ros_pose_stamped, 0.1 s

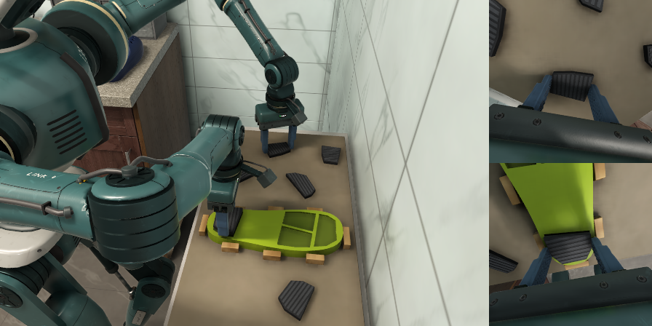R 388 -24 60, 0 1 -100, -3 -100 -1, 66. L 477 259 34, 1 0 -100, -93 -37 -1, 59. Base. Camera 498 -590 683, -10 76 -64, 99 12 -1
right_pose: {position: {x: 0.3885, y: -0.0238, z: 0.0600}, orientation: {x: -1.000, y: 0.013, z: 0.000, w: 0.003}}
right_gripper: {position: 0.0656}
left_pose: {position: {x: 0.4768, y: 0.2586, z: 0.0335}, orientation: {x: -0.826, y: 0.563, z: -0.003, w: 0.002}}
left_gripper: {position: 0.0590}
base: {forward: 0.0000, left: 0.0000, turn_left: 0.000}

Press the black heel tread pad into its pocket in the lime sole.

right_pose: {position: {x: 0.3883, y: -0.0228, z: 0.0550}, orientation: {x: -1.000, y: 0.013, z: 0.000, w: 0.003}}
right_gripper: {position: 0.0581}
left_pose: {position: {x: 0.4768, y: 0.2589, z: 0.0338}, orientation: {x: -0.826, y: 0.563, z: -0.004, w: 0.003}}
left_gripper: {position: 0.0526}
base: {forward: 0.0001, left: 0.0000, turn_left: 0.000}
